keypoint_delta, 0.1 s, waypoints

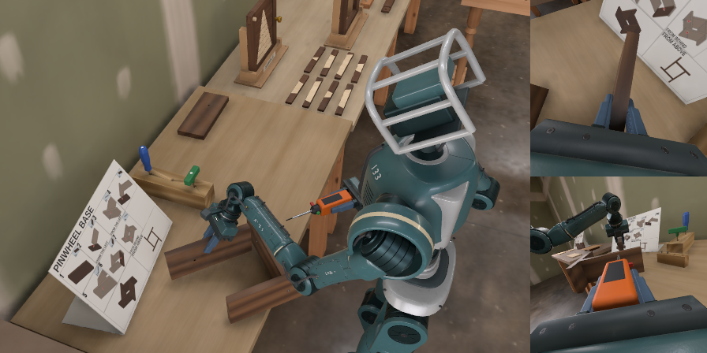R 181 1322 1189, -91 1 -41, -41 0 91, 42. L -196 1320 1031, -52 83 -23, -40 0 91, 22. Base. Camera 2240, -1 71 71, 100 2 0

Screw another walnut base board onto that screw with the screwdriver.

R500500500497499510505499491 L517524504509499481492499519 B500500500
